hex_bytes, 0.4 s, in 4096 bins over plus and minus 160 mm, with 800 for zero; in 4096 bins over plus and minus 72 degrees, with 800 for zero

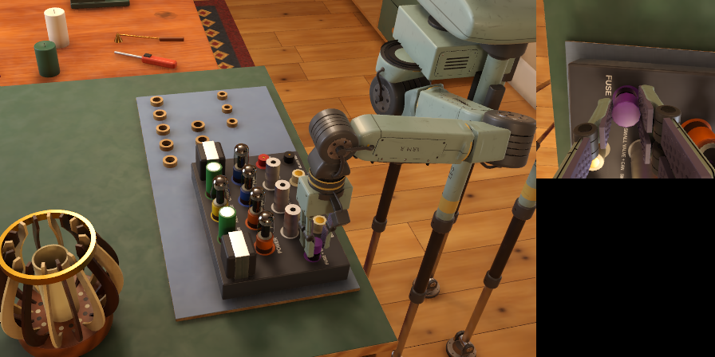R 144 848 820, 0 100 0, -95 0 -32, 23. Base. Camera 952, 4 65 76, 100 -6 0

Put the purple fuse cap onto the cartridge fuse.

7FE80182C802800879FFF800800800
